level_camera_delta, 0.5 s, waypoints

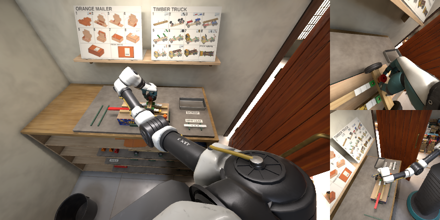R -95 501 594, 0 100 0, 83 0 56, 12, tips 14 27 124, 15 65 125, 6 43 74, -10 40 66, -21 39 60. Base. Head -33 46. Camera 689, 0 72 69, 100 0 0

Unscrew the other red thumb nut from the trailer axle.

R500500500500443500488t501507498i501492498m500500497r500500497l501500497 B500500500
